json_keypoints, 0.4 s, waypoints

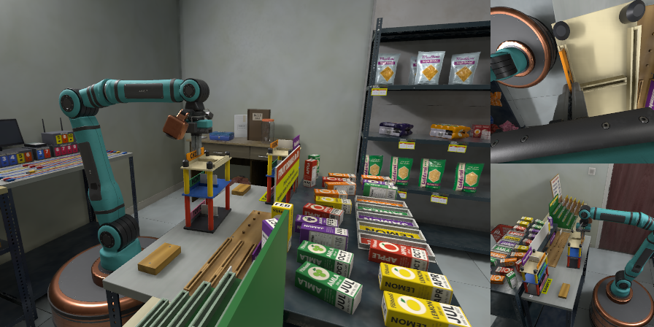R 390 251 260, 0 0 -100, 77 64 0, 2. Base. Camera 1304 -169 458, -79 56 -24, 57 82 1
{"arm": {"points": [389.7, 251.4, 380.0, 381.2, 244.2, 260.0, 398.5, 258.6, 260.0]}, "base": [0.0, 0.0, 0.000]}

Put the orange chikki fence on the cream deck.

{"arm": {"points": [389.6, 251.3, 379.0, 374.6, 238.7, 258.9, 404.9, 264.0, 259.0]}}
